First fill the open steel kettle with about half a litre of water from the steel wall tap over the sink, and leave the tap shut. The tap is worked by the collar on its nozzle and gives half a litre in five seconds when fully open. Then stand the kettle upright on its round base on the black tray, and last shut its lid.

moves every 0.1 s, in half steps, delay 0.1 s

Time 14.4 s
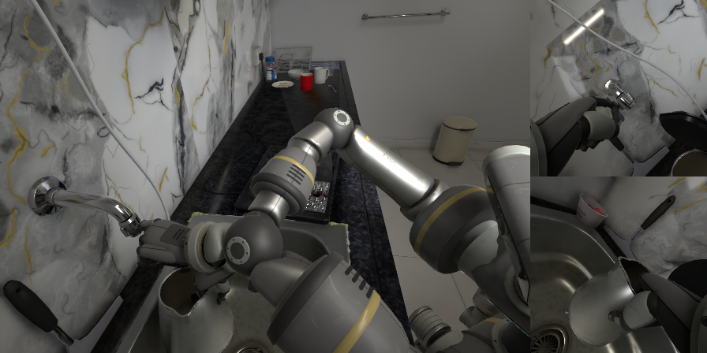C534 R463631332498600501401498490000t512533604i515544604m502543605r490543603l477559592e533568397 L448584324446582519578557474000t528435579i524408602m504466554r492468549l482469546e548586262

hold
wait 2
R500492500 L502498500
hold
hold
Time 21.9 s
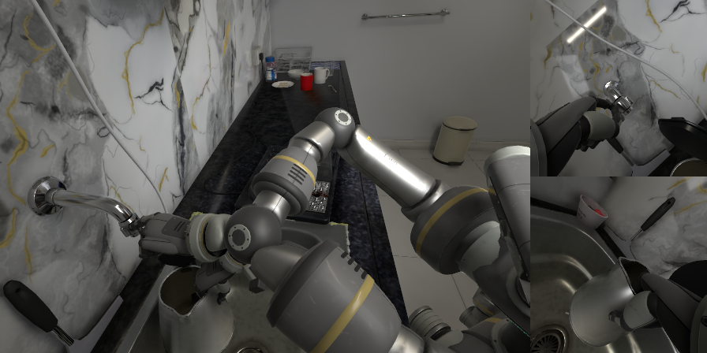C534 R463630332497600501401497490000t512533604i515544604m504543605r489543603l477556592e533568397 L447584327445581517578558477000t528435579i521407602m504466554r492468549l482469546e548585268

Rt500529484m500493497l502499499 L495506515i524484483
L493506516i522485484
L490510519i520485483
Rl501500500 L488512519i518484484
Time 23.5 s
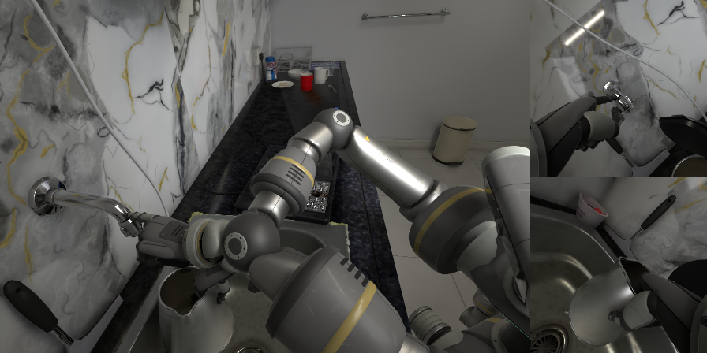C534 R463631333498600501401498490000t512533604i515544604m503542605r489543603l477556591e533568397 L448584326445582519577558474000t528435579i534389590m504466554r492468549l482469546e549584264

L524500515i492512509
L513504530500500498500i493514510
L506504534i496509505
L497506530i498508504
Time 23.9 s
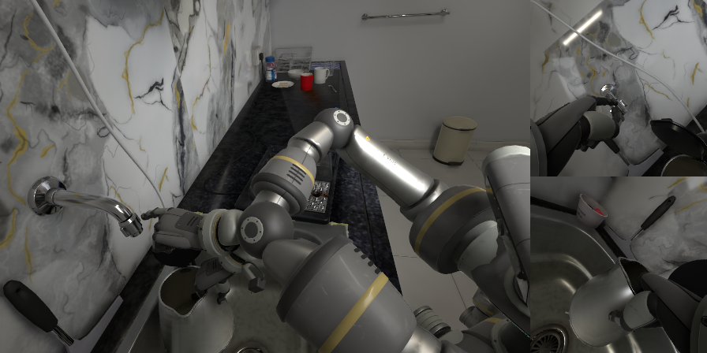C534 R463631332498600501401498490000t512533604i515544604m502542605r489543603l477556591e533568397 L452584330446582518578557474000t528435579i526400599m504466554r492468549l482469546e550582263

L491508521i499506502
L486508511
Rm502494497l499500500 L486504503
L492500500
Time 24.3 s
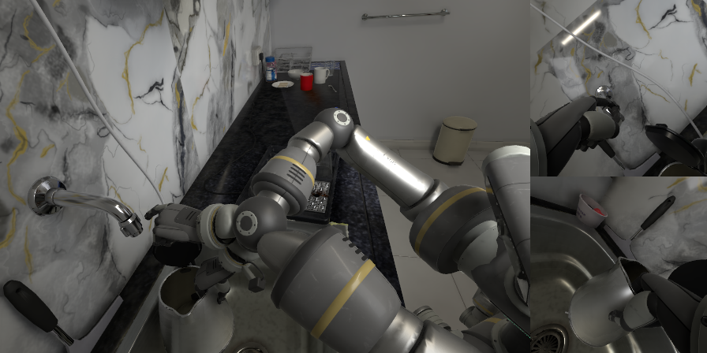C534 R463631332498600501401498490000t512532604i515544604m502542605r489543603l477556591e533568397 L450585334446582518578557474000t528435579i524407602m504466554r492468549l482469546e549583269

hold
Rm500493496l500499500
hold
L500500500
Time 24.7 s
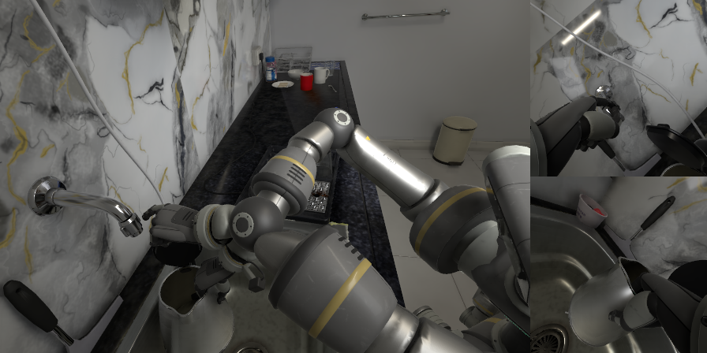C534 R463631332497600501401498490000t512533604i515544604m504543605r489543603l476557591e533568397 L449585334446582518578557474000t528435579i524408602m504466554r492468549l482469546e549583270

L494502499
L487504499
L485504499
L484502500
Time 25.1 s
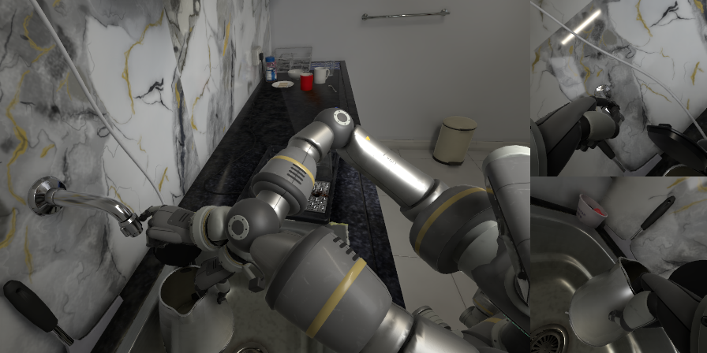C534 R463631332498600501401498490000t512533604i515544604m503542605r489543603l476556591e533568397 L447586334446582518578557474000t528435579i525408602m504466554r492468549l482469546e549584272

L482504500
L476512502i499496499
L474514502
L477512499i498494499
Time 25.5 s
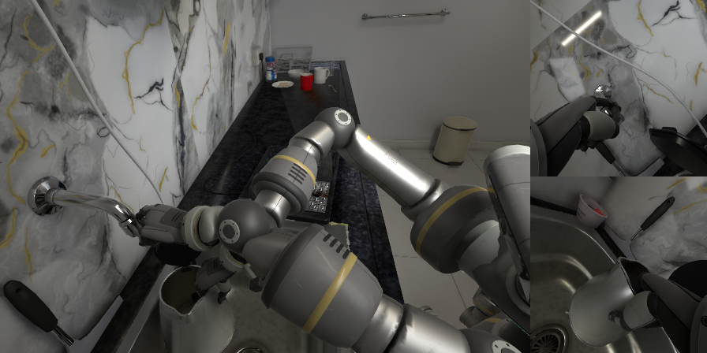C534 R463631332497600501401498490000t512533604i515544604m503542605r489543603l476556591e533568397 L444586335446582519577558473000t528435579i526411603m504466554r492468549l482469546e548586278

L486506495
Li497497499
Li496498499
hold
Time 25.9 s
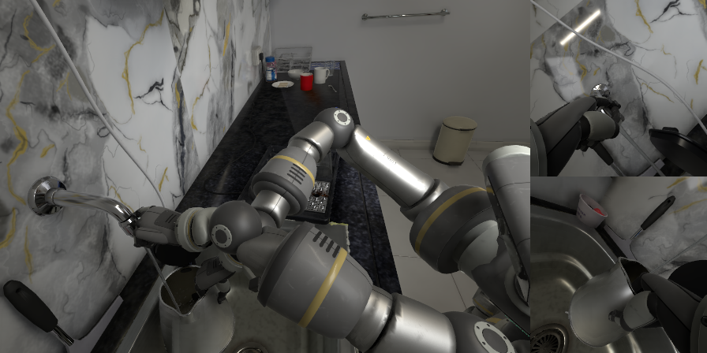C534 R463631333498600501401498490000t512532604i515544604m503542605r489543603l476556591e533568397 L442587335446582519577557473000t528435579i528407602m504466554r492468549l482469546e549587283

L498500492i495499500
L506498499
L518496506i494499500e494498477
L531490509i494500500
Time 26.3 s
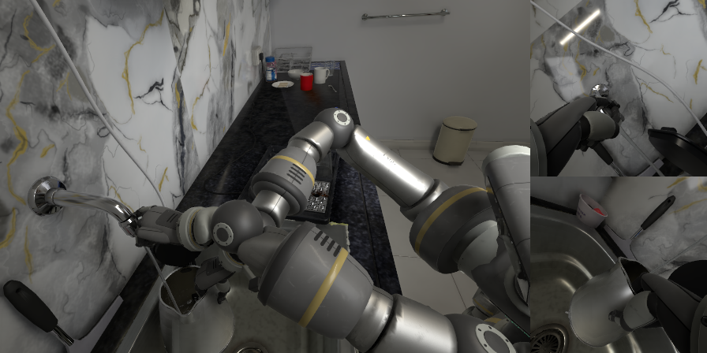C534 R463631333498600501401498490000t512532604i515544604m503542605r489543603l476556591e533568397 L442588336446582518577557473000t528435579i526406601m504466554r492468549l482469546e549587283

L538488505i497501501
L541488492i501502501
L538488479i503502501
L528490469
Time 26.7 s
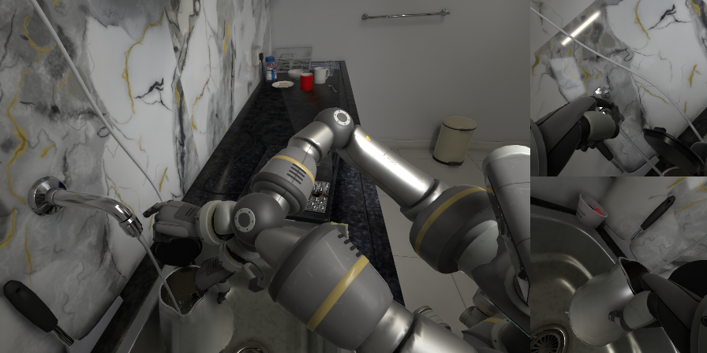C534 R463631333498600501401498490000t512532604i515544604m503542605r489543603l476556591e533568397 L450585336446582518578557474000t528435579i522407602m504466554r492468549l482469546e548585272

L516494463
L504498464
L495500468
L494500483
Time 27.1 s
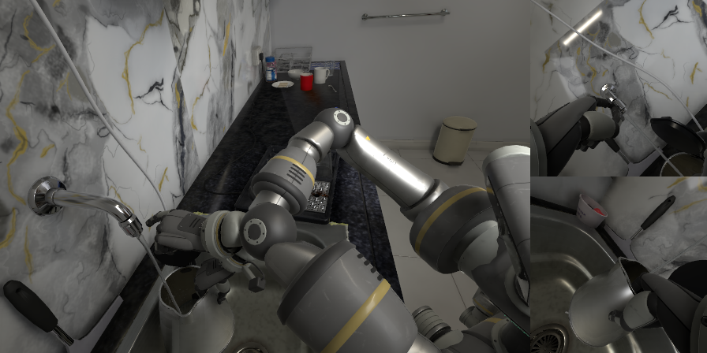C534 R463631332498600501401498490000t512532604i515544604m503542605r489543603l476556591e533568397 L452584328446582518578557474000t528435579i524408602m504466554r492468549l482469546e549584262

hold
L502498500
hold
hold
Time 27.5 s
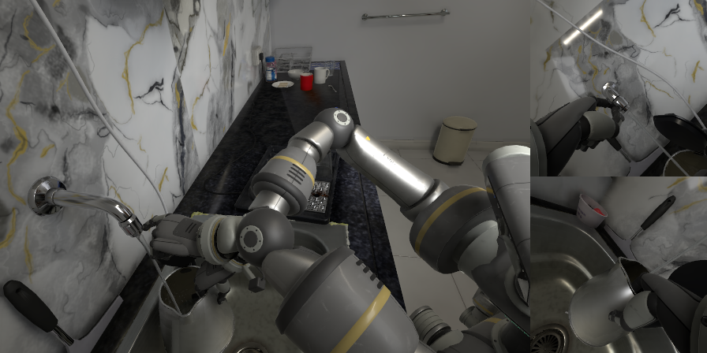C534 R463631332498600501401498490000t512532604i515544604m503542605r489543603l476556591e533568397 L452584326446582518578557474000t528435579i524408602m504466554r492468549l482469546e549584261

hold
Rm501494496r501494497l501499500
hold
hold
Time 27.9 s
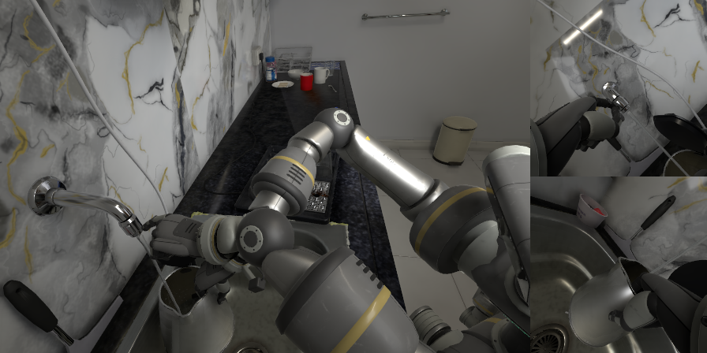C534 R463631332498600501401498490000t512532604i515544604m503542605r489543603l477556591e533568397 L452584326446582518578557474000t528435579i524408602m504466554r492468549l482469546e549584260

hold
hold
hold
hold
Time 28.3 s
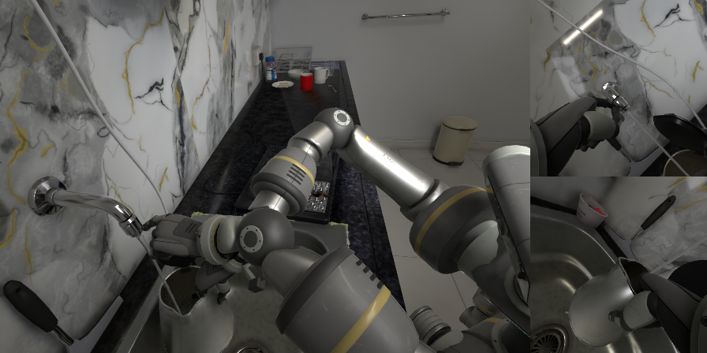C534 R463631332498600501401498490000t512532604i515544604m503542605r489543603l477556591e533568397 L452584327446582518578557474000t528435579i524408602m504466554r492468549l482469546e549584261

hold
hold
hold
hold
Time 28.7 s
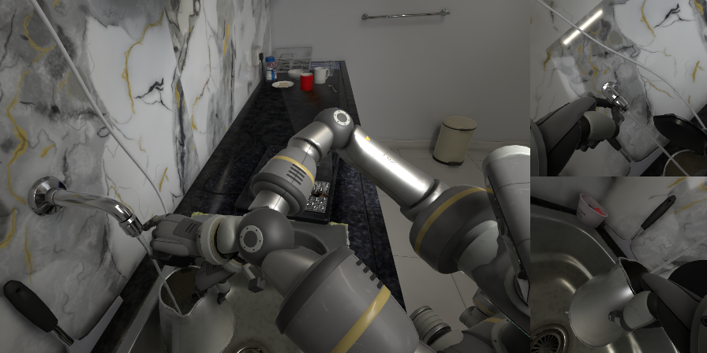C534 R463631332498600501401498490000t512532604i515544604m503542605r489543603l477556591e533568397 L452584327446582518578557474000t528435579i524408602m504466554r492468549l482469546e549584261

hold
hold
hold
hold
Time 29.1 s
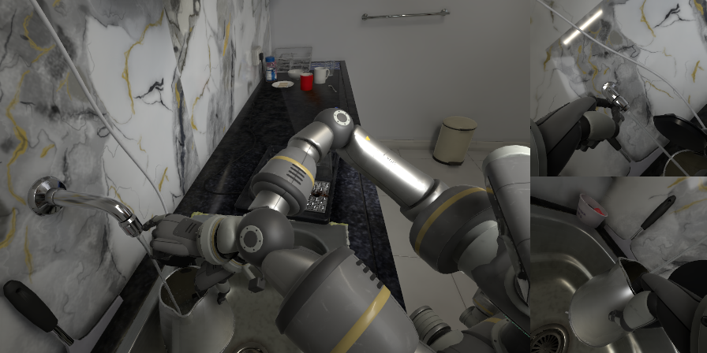C534 R463631332498600501401498490000t512532604i515544604m503542605r489543603l477556591e533568397 L452584327446582518578557474000t528435579i524408602m504466554r492468549l482469546e549584261

hold
hold
hold
hold
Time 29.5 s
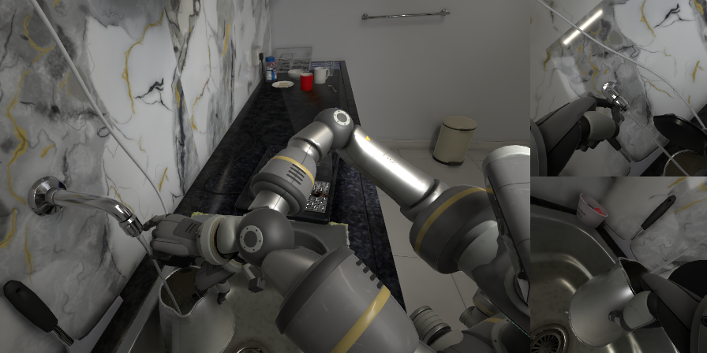C534 R463631332498600501401498490000t512532604i515544604m503542605r489543603l477556591e533568397 L452584327446582518578557474000t528435579i524408602m504466554r492468549l482469546e549584261

hold
hold
hold
hold
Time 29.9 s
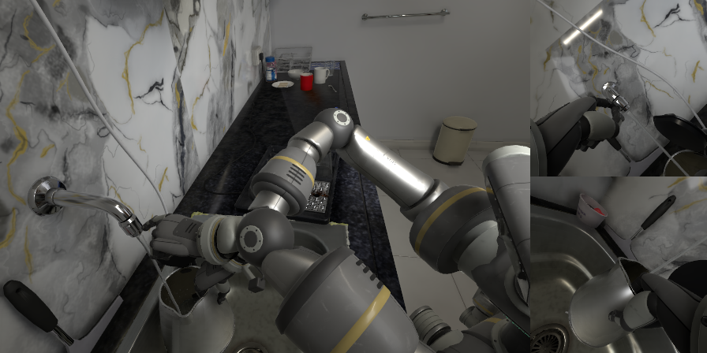C534 R463631332498600501401498490000t512532604i515544604m503542605r489543603l477556591e533568397 L452584327446582518578557474000t528435579i524408602m504466554r492468549l482469546e549584261

hold
hold
hold
hold
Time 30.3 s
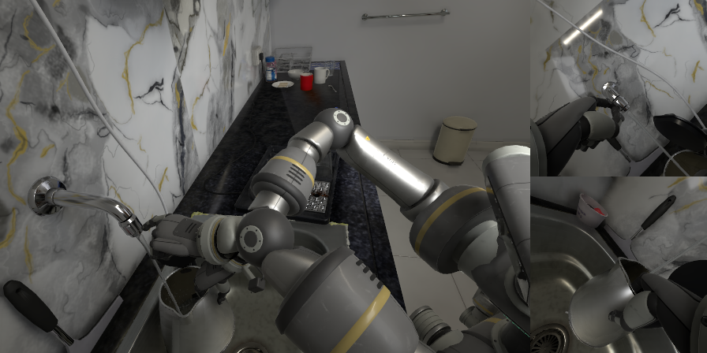C534 R463631332498600501401498490000t512532604i515544604m503542605r489543603l477556591e533568397 L452584327446582518578557474000t528435579i524408602m504466554r492468549l482469546e549584261

hold
hold
hold
hold
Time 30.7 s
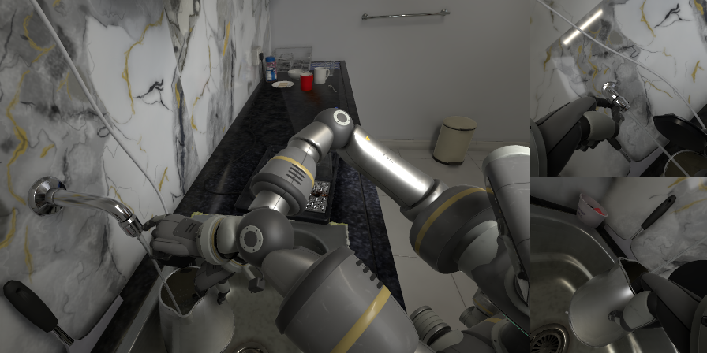C534 R463631332498600501401498490000t512532604i515544604m503542605r489543603l477556591e533568397 L452584327446582518578557474000t528435579i524408602m504466554r492468549l482469546e549584261

hold
hold
hold
hold
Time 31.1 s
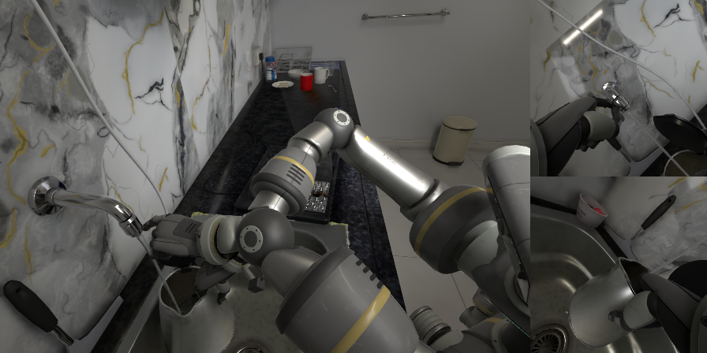C534 R463631332498600501401498490000t512532604i515544604m503542605r489543603l477556591e533568397 L452584327446582518578557474000t528435579i524408602m504466554r492468549l482469546e549584261

hold
hold
hold
hold
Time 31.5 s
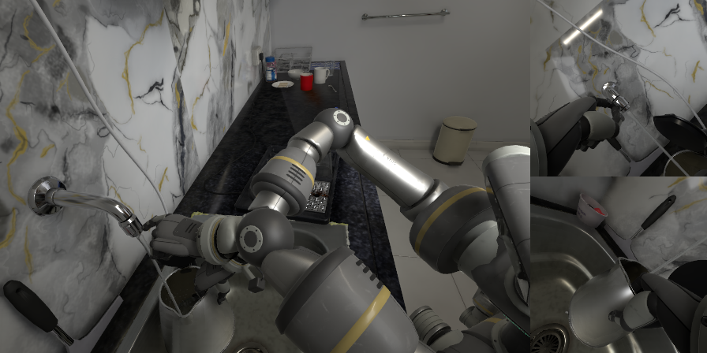C534 R463631332498600501401498490000t512532604i515544604m503542605r489543603l477556591e533568397 L452584327446582518578557474000t528435579i524408602m504466554r492468549l482469546e549584261

hold
hold
hold
hold
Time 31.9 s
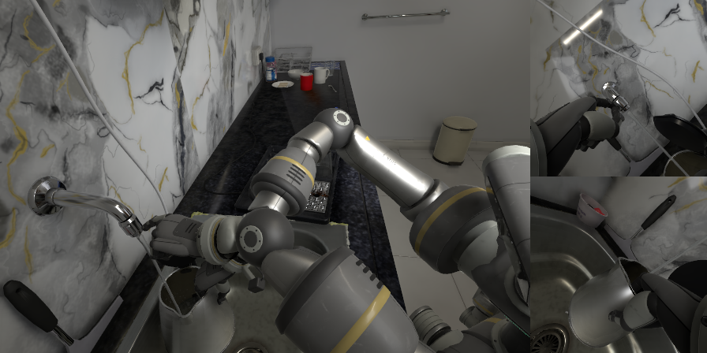C534 R463631332498600501401498490000t512532604i515544604m503542605r489543603l477556591e533568397 L452584327446582518578557474000t528435579i524408602m504466554r492468549l482469546e549584261

hold
hold
hold
hold
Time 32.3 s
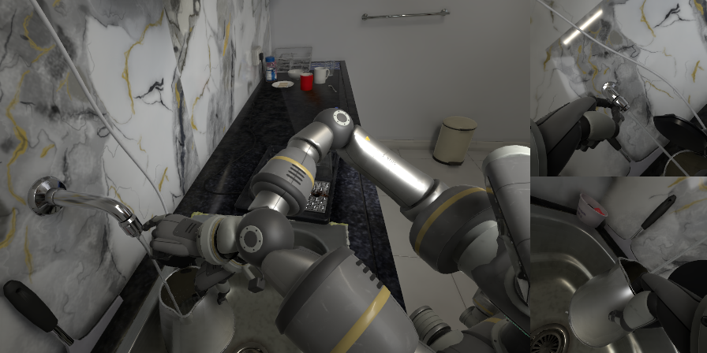C534 R463631332498600501401498490000t512532604i515544604m503542605r489543603l477556591e533568397 L452584327446582518578557474000t528435579i524408602m504466554r492468549l482469546e549584261

hold
hold
hold
hold
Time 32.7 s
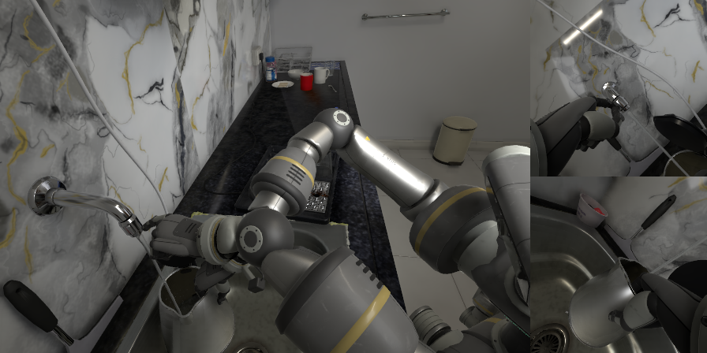C534 R463631332498600501401498490000t512532604i515544604m503542605r489543603l477556591e533568397 L452584327446582518578557474000t528435579i524408602m504466554r492468549l482469546e549584261

hold
hold
hold
hold
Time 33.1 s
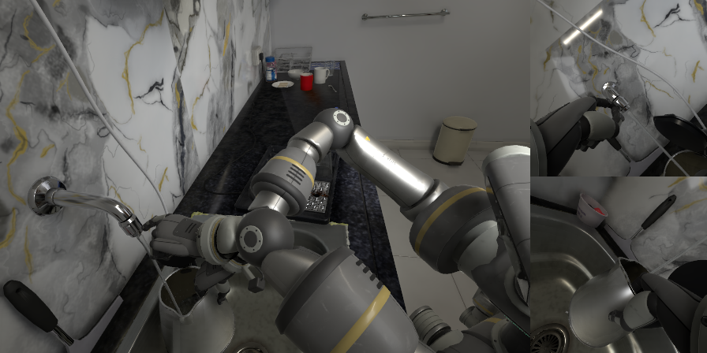C534 R463631332498600501401498490000t512532604i515544604m503542605r489543603l477556591e533568397 L452584327446582518578557474000t528435579i524408602m504466554r492468549l482469546e549584261

hold
hold
hold
hold
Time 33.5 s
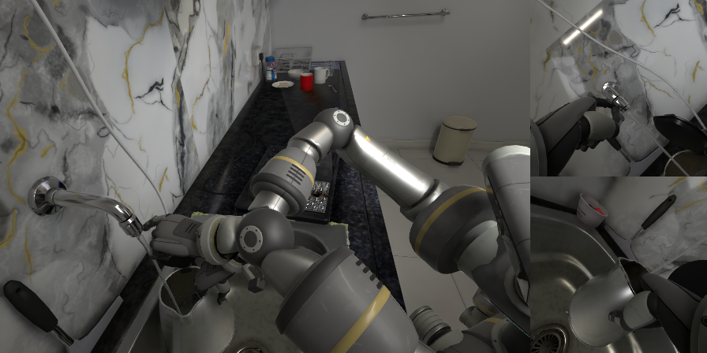C534 R463631332498600501401498490000t512532604i515544604m503542605r489543603l477556591e533568397 L452584327446582518578557474000t528435579i524408602m504466554r492468549l482469546e549584261

hold
hold
hold
hold
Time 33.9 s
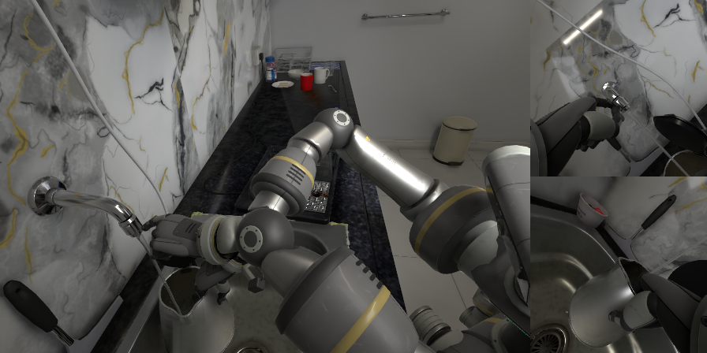C534 R463631332498600501401498490000t512532604i515544604m503542605r489543603l477556591e533568397 L452585327446582518578557474000t528435579i524408602m504466554r492468549l482469546e549584261

hold
hold
hold
hold
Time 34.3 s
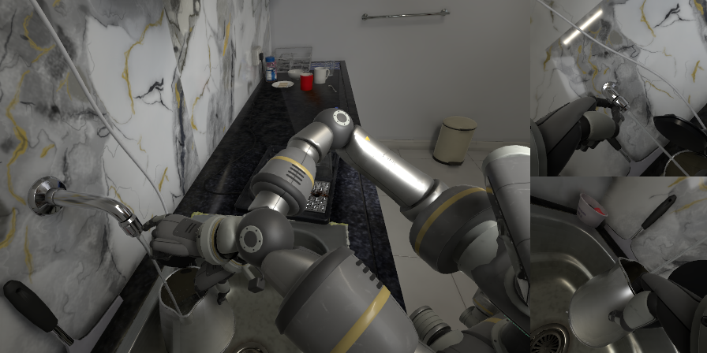C534 R463631332498600501401498490000t512532604i515544604m503542605r489543603l477556591e533568397 L452585327446582518578557474000t528435579i524408602m504466554r492468549l482469546e549584261

hold
hold
hold
hold
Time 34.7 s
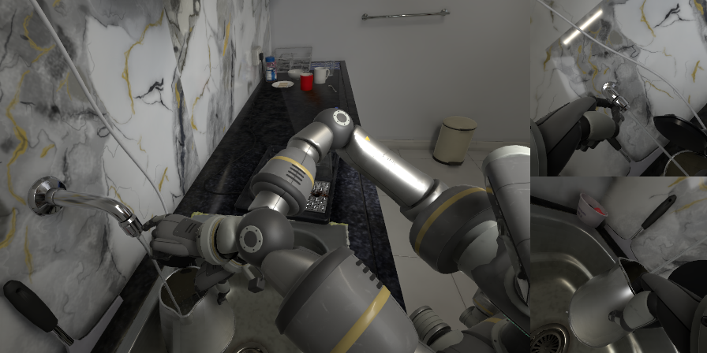C534 R463631332498600501401498490000t512532604i515544604m503542605r489543603l477556591e533568397 L452585327446582518578557474000t528435579i524408602m504466554r492468549l482469546e549584261

hold
hold
hold
hold
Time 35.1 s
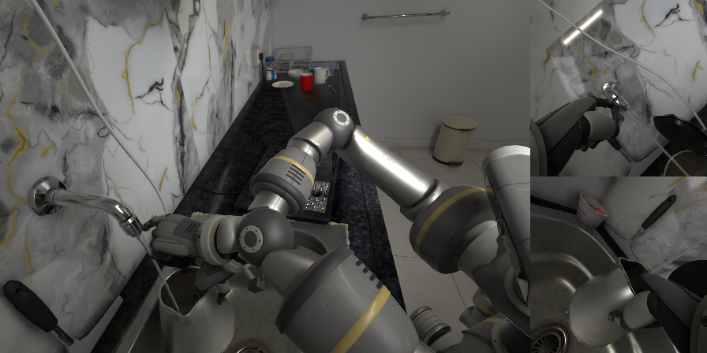C534 R463631332498600501401498490000t512532604i515544604m503542605r489543603l477556591e533568397 L452585327446582518578557474000t528435579i524408602m504466554r492468549l482469546e549584261

hold
Rr502493497l500499500
hold
hold
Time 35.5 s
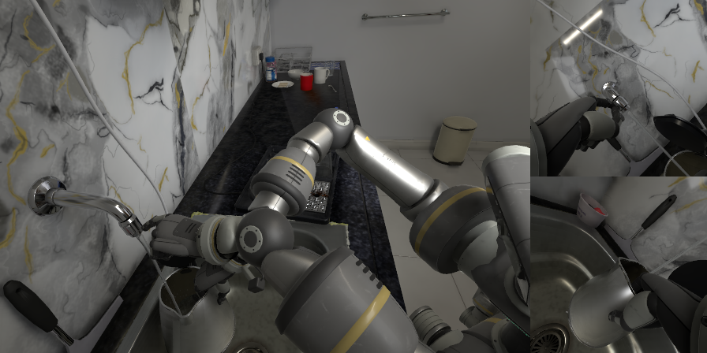C534 R463631332498600501401498490000t512532604i515544604m503542605r489543603l477556591e533568397 L452585327446582518578557474000t528435579i524408602m504466554r492468549l482469546e549584261

hold
hold
hold
hold
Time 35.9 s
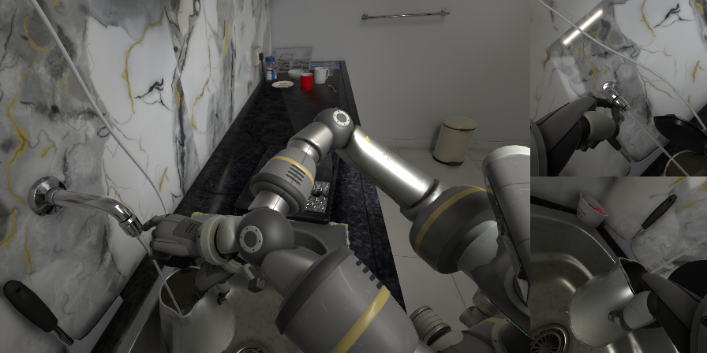C534 R463631332498600501401498490000t512532604i515544604m503542605r489542603l477556591e533568397 L452585327446582518578557474000t528435579i524408602m504466554r492468549l482469546e549584261

hold
hold
hold
hold
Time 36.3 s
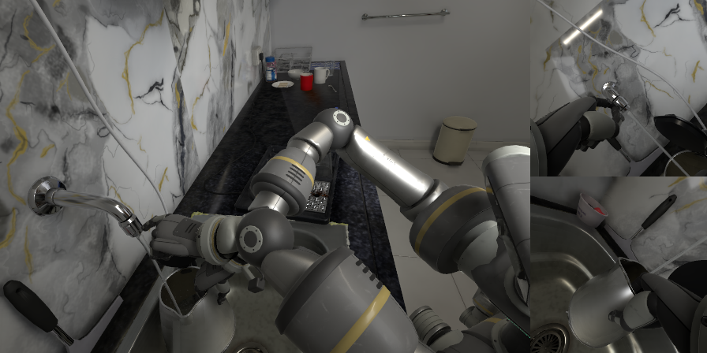C534 R463631332498600501401498490000t512532604i515544604m503542605r489542603l477556591e533568397 L452585327446582518578557474000t528435579i524408602m504466554r492468549l482469546e549584261

hold
hold
hold
hold
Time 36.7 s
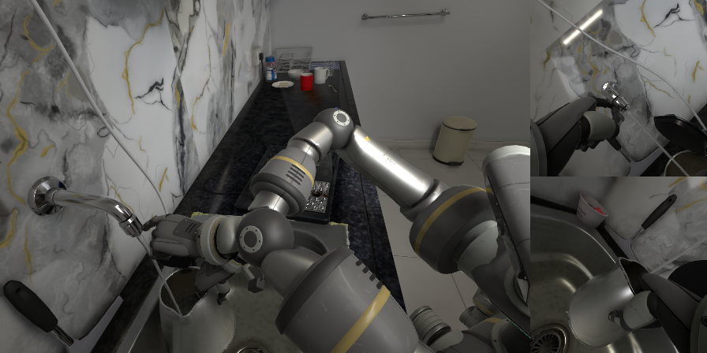C534 R463631332498600501401498490000t512532604i515544604m503542605r489542603l477556591e533568397 L452585327446582518578557474000t528435579i524408602m504466554r492468549l482469546e549584261

hold
hold
hold
L491502504
